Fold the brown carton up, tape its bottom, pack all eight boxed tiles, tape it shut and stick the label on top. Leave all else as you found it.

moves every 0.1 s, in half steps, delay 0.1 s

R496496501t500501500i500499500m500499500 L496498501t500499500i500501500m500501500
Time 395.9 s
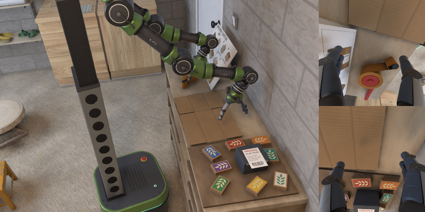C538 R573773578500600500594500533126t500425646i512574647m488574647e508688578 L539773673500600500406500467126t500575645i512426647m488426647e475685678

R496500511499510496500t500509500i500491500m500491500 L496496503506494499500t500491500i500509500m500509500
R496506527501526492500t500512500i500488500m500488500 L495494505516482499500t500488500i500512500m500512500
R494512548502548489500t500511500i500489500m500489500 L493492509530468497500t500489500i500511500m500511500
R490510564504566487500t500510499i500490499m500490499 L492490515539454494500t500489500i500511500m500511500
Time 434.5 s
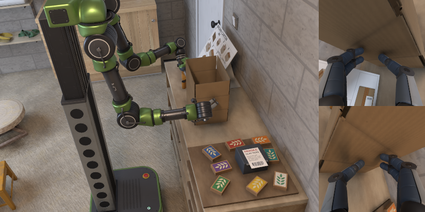C538 R544761583545532583565425494035t500474645i512527647m488526647e444727533 L535761659566532431439575476032t500523645i512473647m488474647e437726654

R503502471501502504500t500502501i500495500m500496500 L496504525498498502500t500499501i500505500m500504500
R503496471502512510500t500513500i500488500m500488500 L498498527490488504500t500489500i500512500m500512500
R501490482505524517500t500508497i500496499m500496499 L501494520483476507500t500495499i500502500m500502500
R500482488507540529500t500505499i500497500m500498500 L507488517474460514500t500488496i500508498m500508498
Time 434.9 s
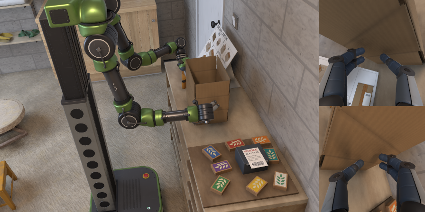C538 R546762580546533582568427492030t500475647i512522647m488522647e445727532 L535762662566532432438573474030t500525647i512477647m488478647e438725656

R502474488506550537500t500503499i500498500m500498500 L509482519469448521500t500494499i500505500m500505500
R504462485505558544500t500510497i500492498m500492498 L512476522468440530500t500491497i500507498m500506498
R505456481503562544500t500502500i500497500m500497500 L512472526470438537500t500500501i500501501m500501501
R506444477501566544500t500501500i500498500m500498500 L512464526473440545500t500498499i500503499m500502499
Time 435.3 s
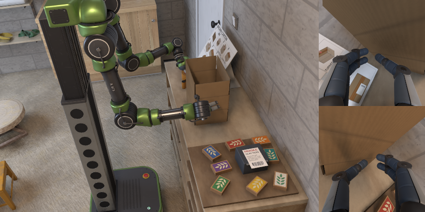C538 R546758577559542570576442471017t500483645i512517646m488517646e441728533 L537759666579531447441560446013t500515644i512485646m488485646e434726654

R506438475501566542500t500507498i500494498m500494498 L508460527478442550500t500492497i500507498m500507498
R504430473501568540500t500501500i500499500m500499500 L504452524482442554500t500500501i500501500m500501500
R502426473501568540500t500506498i500494498m500495499 L497448521487442555500t500496499i500503499m500503499
R500426476502570538500t500498501i500501501m500502501 L490442516489442555500t500504502i500498501m500498501
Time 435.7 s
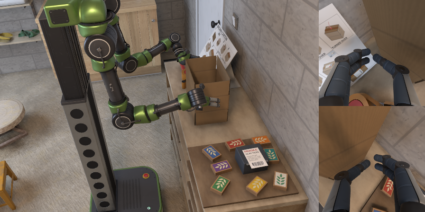C538 R548749573568558545571461442006t500489643i512512645m488512645e438728533 L539753671583548471451535420004t500510643i512489645m488489645e431727652

R497428482505570540500t500503499i500497499m500498499 L486438510490442552500t500504502i500498502m500498502
R495436493509568541500t500495502i500503501m500502501 L480434503490440552500t500504502
R493446505511566543500t500496502 L479432495490438550500i500498501
R493458519515562544500 L481432481485438547500
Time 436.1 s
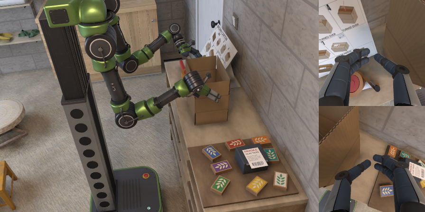C538 R548737569566573518549477416005t500489643i512511645m488512645e442728534 L537744674569572494473518405011t500514645i512487647m488486647e433727651

R493472532516556546500m500501501 L485436468481440544500
R492482536517546542500i500501501 L491450457478450536500
R491492534514534534500 L497464456478462528500
R494496523509522521500 L499480468485478517500
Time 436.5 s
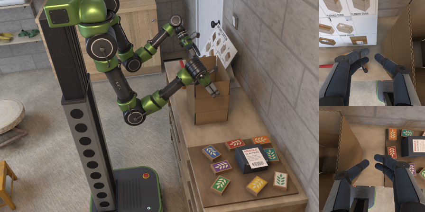C538 R547732573548587506522494403011t500485645i512514646m488514647e451726537 L534734670548588507504506400012t500515645i512486647m488486647e439726652

L499490482
hold
hold
L498498498500500500500
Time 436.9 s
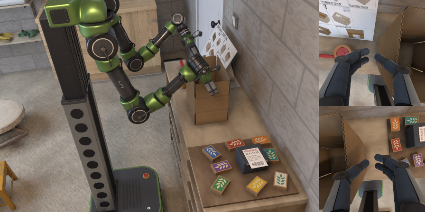C538 R546732576541591505513500401012t500485645i512514647m488514647e454725538 L534732666541591505513500401012t500515645i512486647m488486647e441725652

R498500498
hold
hold
R499496518500500502500 L507498483
R499494541501502504500 L516496461500502502500
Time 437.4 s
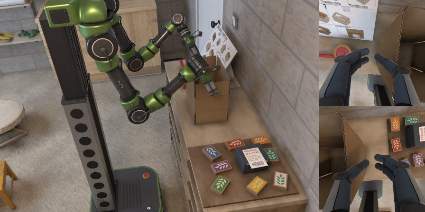C538 R546732576541591505513500401012t500485645i512514647m488514647e454725538 L535732666540591505513500401012t500515645i512486647m488486647e441725652

R495492570499502506500 L519492432501502504500
R492496588499502508500 L518492412499502506500
R490510597499500508500 L516506400498502511500
R490528597500500510500 L514524400498500512500t500502501
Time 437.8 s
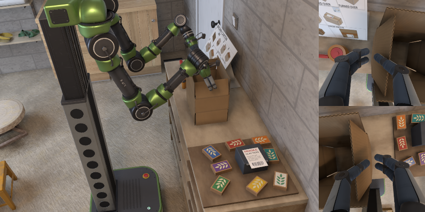C538 R546731588537593504512500401010t500487645i512514647m488514647e457724542 L538731655538592505513500401010t500513645i512486647m488486647e443725650

R494554584498500514500t500496501 L516550412498500514500t500504501
R499574569499500516500 L517572428498500514500
R503588554499500516500t500494502 L517588444497500517500t500506502
R505596544498500514500t500493503 L517598457496500515500t500508503
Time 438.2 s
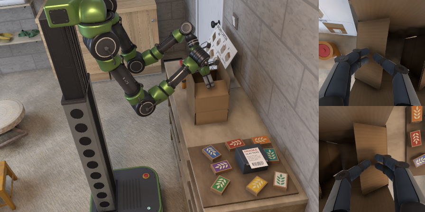C538 R545740601529596503512499401008t500489644i512514647m488514647e460722547 L541739641530595504513500401008t500511644i512486647m488486647e445724646

R507600527498500514500t500492503 L514604471498500514500
R509602515500498512500t500498501 L512604484498500512500t500502501
R508600501500498510500t500502500 L508600497498500511500t500498499
R507592495501500508500t500503499 L505592505
